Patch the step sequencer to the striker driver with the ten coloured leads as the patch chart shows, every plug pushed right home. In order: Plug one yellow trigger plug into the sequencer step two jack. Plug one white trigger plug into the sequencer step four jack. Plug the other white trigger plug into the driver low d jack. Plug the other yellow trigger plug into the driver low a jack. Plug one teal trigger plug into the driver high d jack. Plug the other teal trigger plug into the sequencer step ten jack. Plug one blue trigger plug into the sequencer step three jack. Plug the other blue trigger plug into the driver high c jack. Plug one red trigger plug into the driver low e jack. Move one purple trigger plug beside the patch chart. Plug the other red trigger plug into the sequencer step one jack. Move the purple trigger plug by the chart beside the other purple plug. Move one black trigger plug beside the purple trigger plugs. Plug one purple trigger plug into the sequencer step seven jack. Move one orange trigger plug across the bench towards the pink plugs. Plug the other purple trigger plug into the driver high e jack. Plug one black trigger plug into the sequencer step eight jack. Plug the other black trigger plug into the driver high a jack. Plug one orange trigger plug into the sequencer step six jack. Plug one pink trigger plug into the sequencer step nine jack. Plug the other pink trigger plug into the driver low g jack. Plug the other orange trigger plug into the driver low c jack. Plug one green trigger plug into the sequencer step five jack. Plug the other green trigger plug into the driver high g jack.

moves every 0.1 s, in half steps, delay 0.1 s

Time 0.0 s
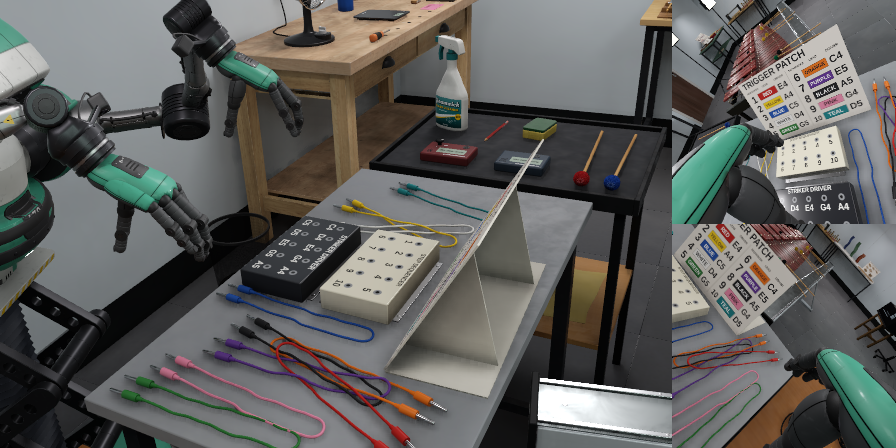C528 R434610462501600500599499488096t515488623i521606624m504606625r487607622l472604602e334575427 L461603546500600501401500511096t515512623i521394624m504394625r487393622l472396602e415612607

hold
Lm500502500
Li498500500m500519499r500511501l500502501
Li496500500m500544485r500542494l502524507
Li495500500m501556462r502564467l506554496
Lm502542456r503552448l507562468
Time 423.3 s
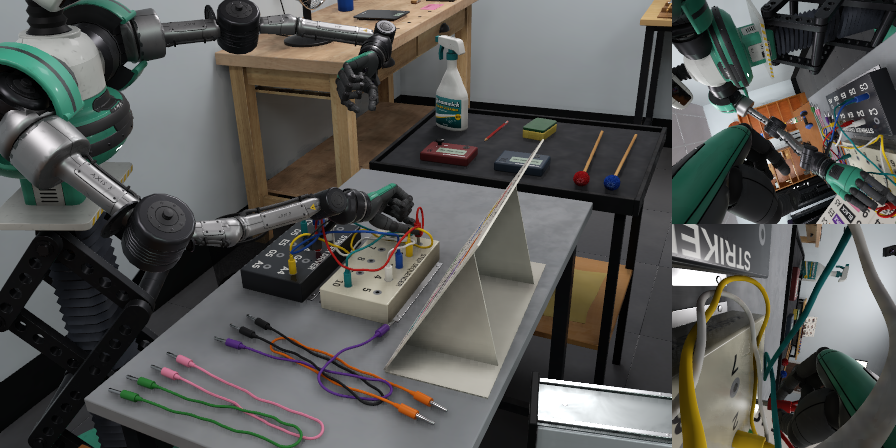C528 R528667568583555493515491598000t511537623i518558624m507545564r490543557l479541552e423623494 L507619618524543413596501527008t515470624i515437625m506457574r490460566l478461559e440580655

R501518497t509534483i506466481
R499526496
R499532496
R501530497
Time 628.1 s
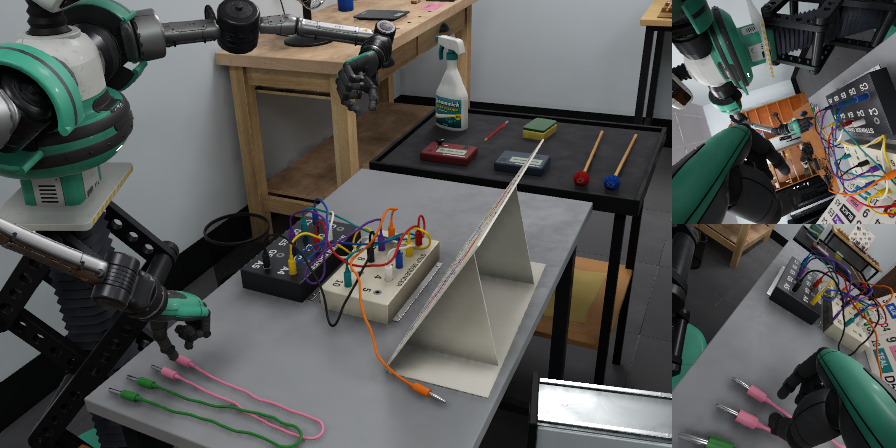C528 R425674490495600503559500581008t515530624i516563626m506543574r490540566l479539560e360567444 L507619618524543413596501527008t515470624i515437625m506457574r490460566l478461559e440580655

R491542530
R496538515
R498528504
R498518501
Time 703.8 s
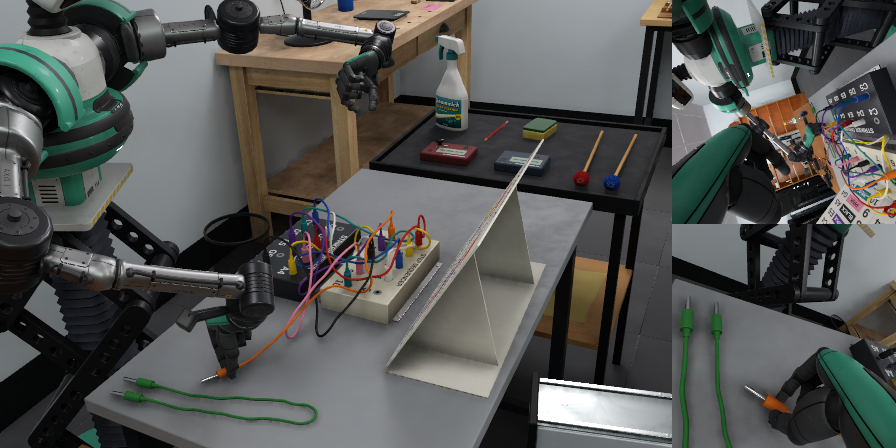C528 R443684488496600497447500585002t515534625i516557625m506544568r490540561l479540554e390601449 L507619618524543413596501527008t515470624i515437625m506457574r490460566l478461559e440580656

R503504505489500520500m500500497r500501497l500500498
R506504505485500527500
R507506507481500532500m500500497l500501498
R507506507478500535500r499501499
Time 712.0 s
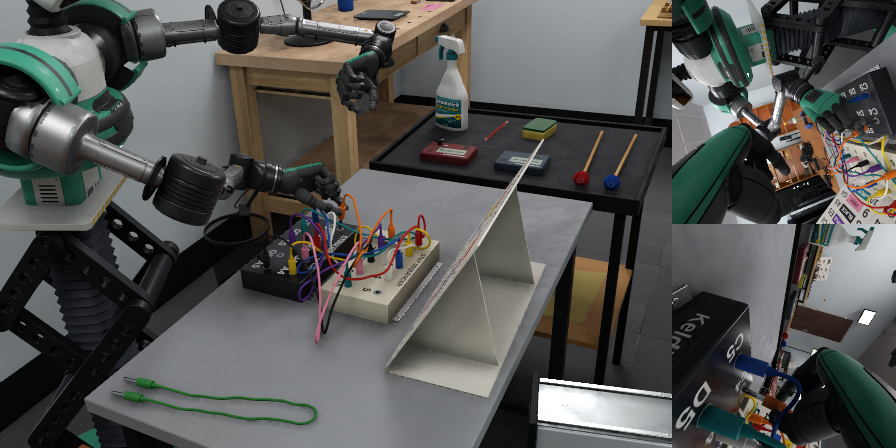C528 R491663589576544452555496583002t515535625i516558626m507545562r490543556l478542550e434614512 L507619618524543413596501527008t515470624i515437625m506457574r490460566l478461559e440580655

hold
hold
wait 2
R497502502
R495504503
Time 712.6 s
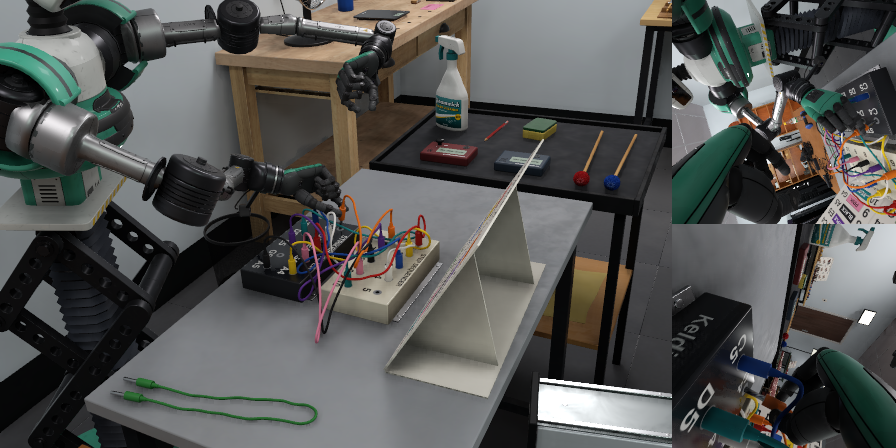C528 R491664589576544452555496583002t515535625i516558626m507545562r490543556l478542550e434614512 L507619618524543413596501527008t515470624i515437625m506457574r490460566l478461559e440580655

R490504507
R488502508
R488504508
R493508505
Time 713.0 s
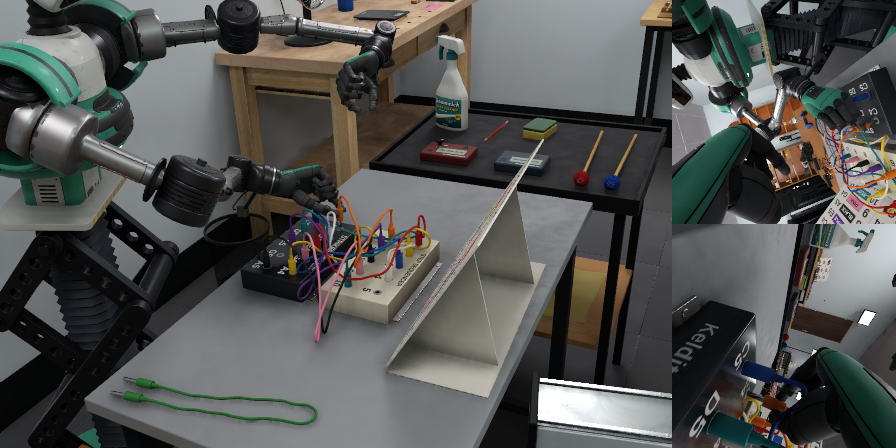C528 R490664590576544452555496583002t515534625i516558626m507545562r490543556l478542550e433615513 L507619618524543413596501527008t515470624i515437625m506457574r490460566l478461559e440580655

R497512502
R497512502
hold
hold
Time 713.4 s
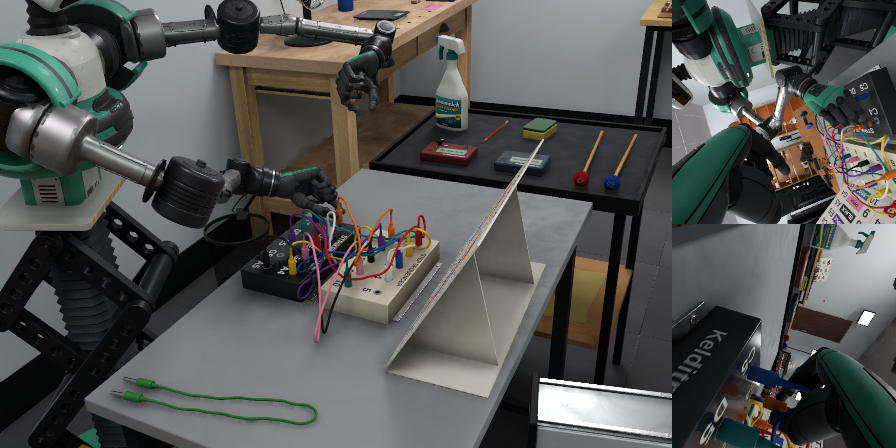C528 R489666591576544452555496583002t514535624i516558626m507545562r490543556l478542550e433616513 L507619618524543413596501527008t515470624i515437625m506457574r490460566l478461559e440580655

hold
Rt502516495
R498500501t502511496i502490496m500500502r500499502l500499501
R498498501t501503499i500498499m500499507r500498506l501499503
Rt501497500i500504500m500499507r500499506l501498507
R499498498504500509500t500496500i499504500m500499509r500498508l501498505
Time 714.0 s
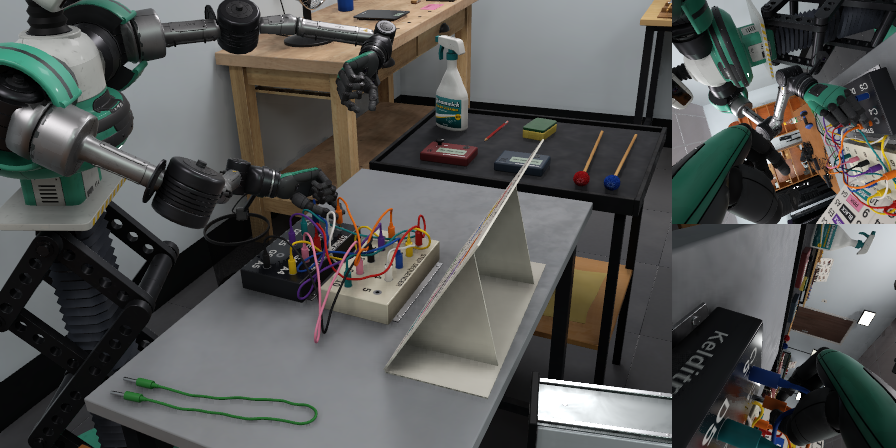C528 R489666591576544452555496583002t515534624i516559625m507545565r490542558l478541552e433616514 L507619618524543413596501527008t515470624i515437625m506457574r490460566l478461559e440580655

R501496497507500522500i500504500l500499503
R502494496510500525500t501497500m500499504l500500502
R502496496510500525500i500501500m500500502l500500502
R501498497506500515500r500500501
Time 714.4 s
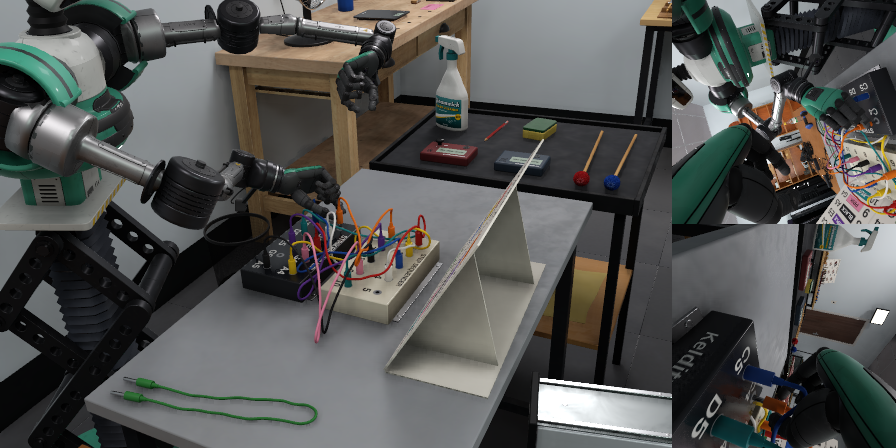C528 R489666591570556455555499584008t515530624i516563626m507543574r490540565l478539557e433614510 L507619618524543413596501527008t515470624i515437625m506457574r490460566l478461559e440580655

Ri500499500l500500502
hold
Rt501500500
Rt500502500i500497500
Rt500505500i500495500
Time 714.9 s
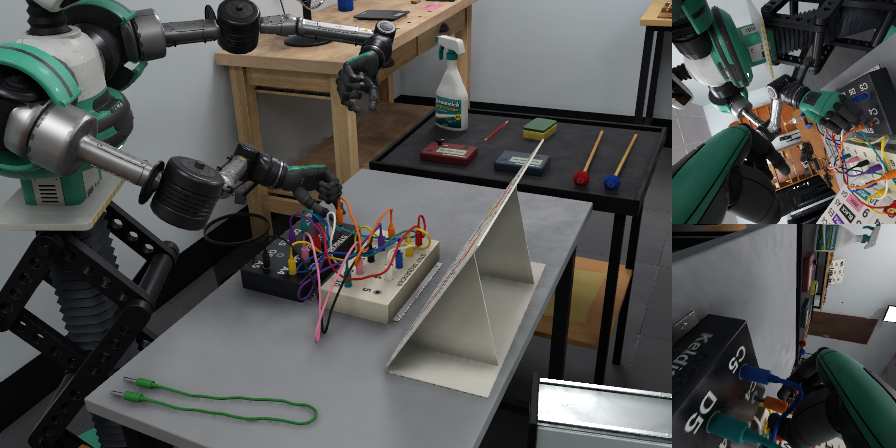C528 R489666590567560456555500584008t515530624i516563626m507544574r490540566l478539560e433614509 L507619618524543413596501527008t515470624i515437625m506457574r490460566l478461559e440580655

Ri500494500
Rt500504500i500499500
Rt500504500
Rt501501500i501495499
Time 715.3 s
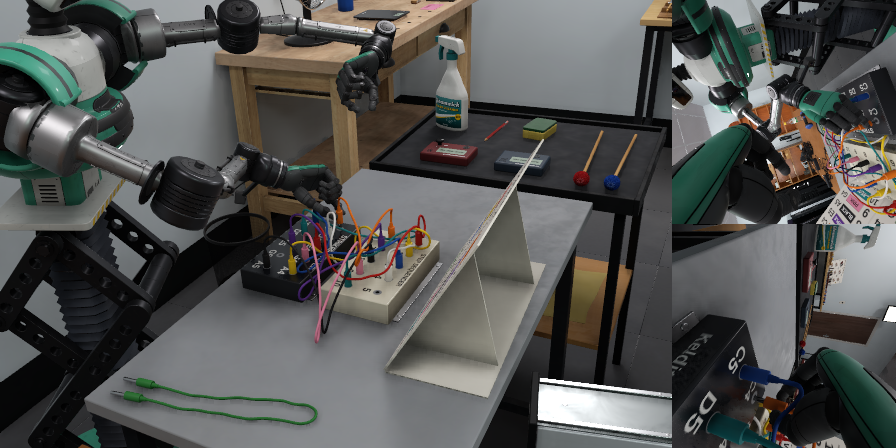C528 R489666590567560456555500584003t515534624i515560626m507544574r490540566l478539560e433614509 L507619618524543413596501527008t515470624i515437625m506457574r490460566l478461559e440580655

Rt502514495i503481494m500500498r500500498l501500499
Rt504528487i506468485m500500497r500500497l501500497
Rt505537480i508460477m500500497
Rt505536481m500500497r500500497l501500497
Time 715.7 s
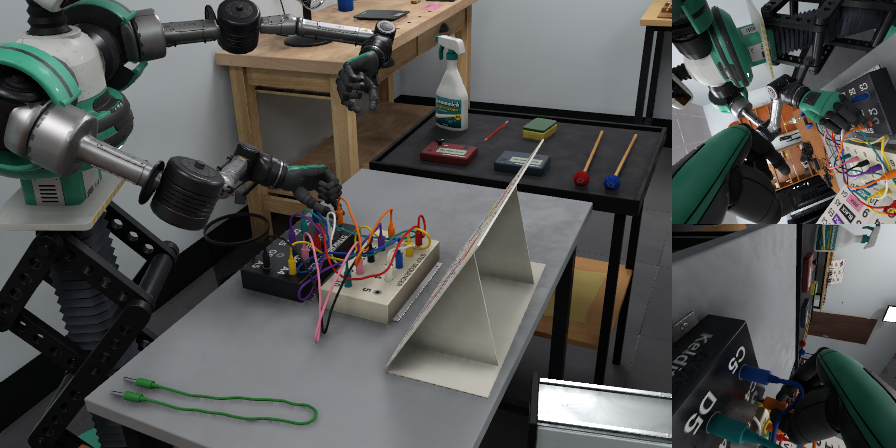C528 R489666590567560456555500584000t515537624i516558626m507544572r490540564l479539558e433614509 L507619618524543413596501527008t515470624i515437625m506457574r490460566l478461559e440580655

Rm500500497r500500497l501500498
Ri508461477m500500497l501500498
Rt505535481m500500497r500500497l500500498
Rt505534483i508461478
Rt503526488i506470485m499500500r500501500l501500500
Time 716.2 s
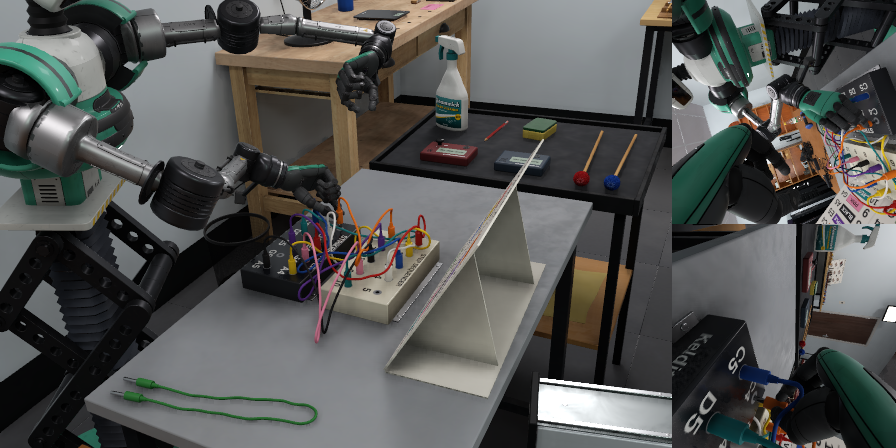C528 R489666590567560456555500584000t515538624i516558626m507544568r490540560l479539554e433614509 L507619618524543413596501527008t515470624i515437625m506457574r490460566l478461559e440580655

Rt501508497i502489495m500500502r500500502l500500502
Rt500495500i500503499m500500502r500501505l500500505
Rt500493501i500505500m500500502
Rt500493501i499505500m500500502r500501503
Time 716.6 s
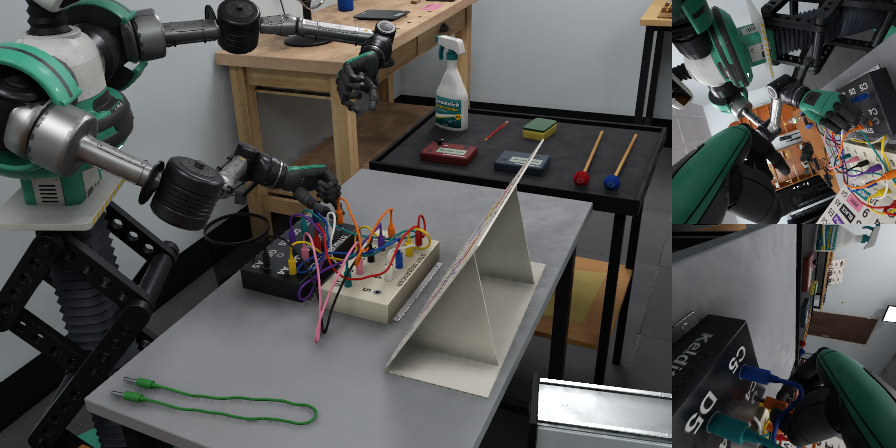C528 R489666590567560456555500584002t515535624i516560625m507544569r490540563l479539557e433614509 L507619618524543413596501527008t515470624i515437625m506457574r490460566l478461559e440580655

Rm500500502r500500502
Rt500496501i499501500m500500502l500500501
Rt500498500m500500502
Ri500499500
Rm500500502
hold
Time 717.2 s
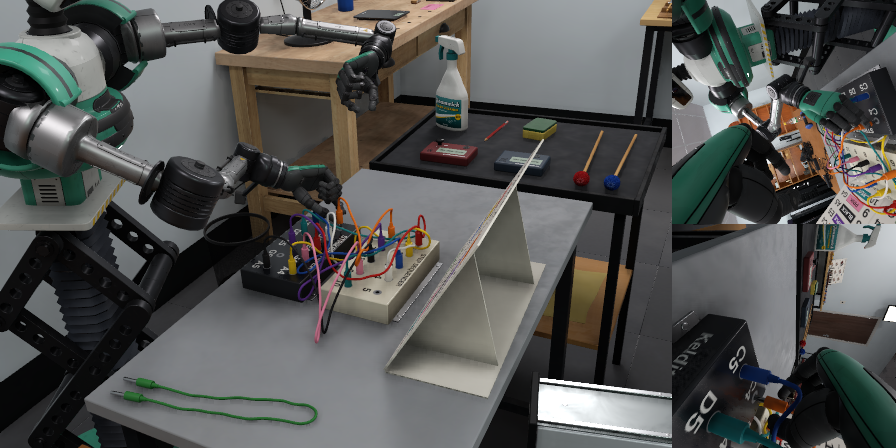C528 R489666590567560456555500583010t515529624i515563626m507544574r490541566l479539560e433614509 L507619618524543413596501527008t515470624i515437625m506457574r490460566l478461559e440580655

Rt501500500
Rt500501500
hold
Rt500501500
hold
R503500498
R503500498501500502500
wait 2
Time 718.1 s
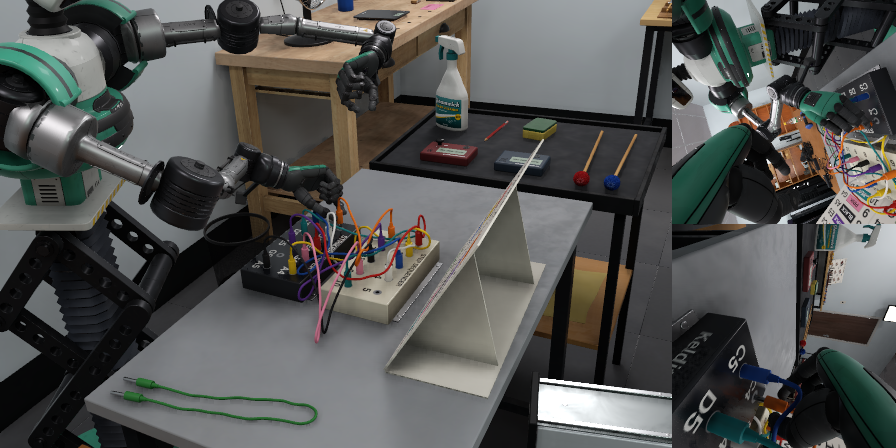C528 R490666590566560456555500583008t515531624i515563626m507544574r490541566l479539560e433614509 L507619618524543413596501527008t515470624i515437625m506457574r490460566l478461559e440580655

Rt500502500i500497500
Rt500504500i501494500
Rt500504500
Rt500504500i500499499
Rt501500500i500496499
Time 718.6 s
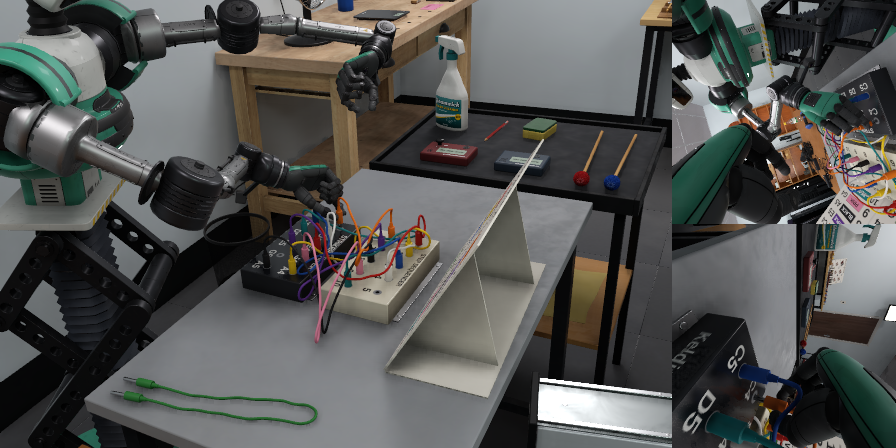C528 R490666590566561456555500583004t515534624i516560626m507544574r490541566l479539560e433614509 L507619618524543413596501527008t515470624i515437625m506457574r490460566l478461559e440580655

Rt502514495i503483494m500500499r500500499l500500499
Rt504527488i506469486m500500497r500500497l500500497
Rt505537481i508461478l501500497
Ri508462478m500500497r500500497
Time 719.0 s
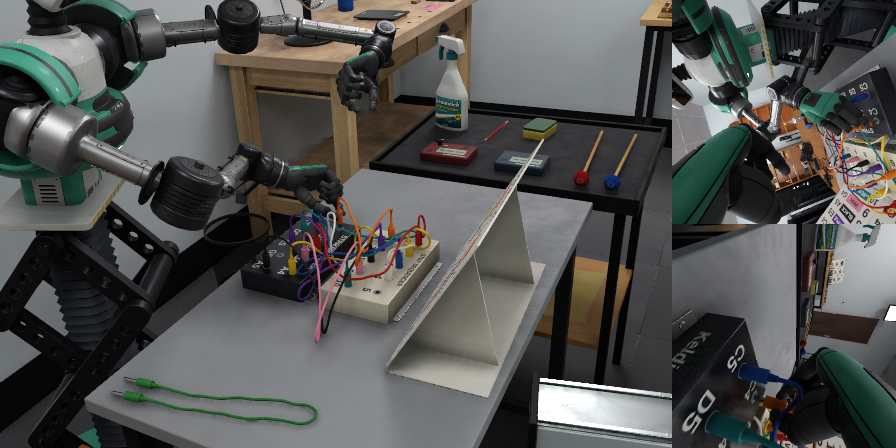C528 R490666590566561456555500584000t515536624i516558626m507544572r490541564l478539558e433614509 L507619618524543413596501527008t515470624i515437625m506457574r490460566l478461559e440580655

Rm500500497r500500497l501501498
Rm500500497l500500498
Ri508462478m500500497r499500497l500500498
Rm500500497r499500497l500500498
hold
R499504498m500500497r500501497l500501498e503496505
